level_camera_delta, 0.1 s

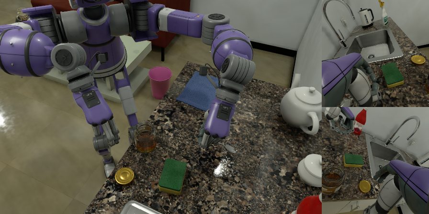R -157 551 452, 0 100 0, 57 0 -82, 73, tips 15 3 125, 24 91 126, 6 90 125, -10 40 66. L 110 583 442, -30 95 5, 15 0 99, 0, tips 18 -36 107, 19 -54 108, 7 -45 63, -10 -43 56. Camera 694, 0 71 70, 100 1 0

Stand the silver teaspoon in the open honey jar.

R500500500500500500501t500500500i500500500m500500500r500500500 L493447503503492522500t500496498i500503499m500501502r500501502
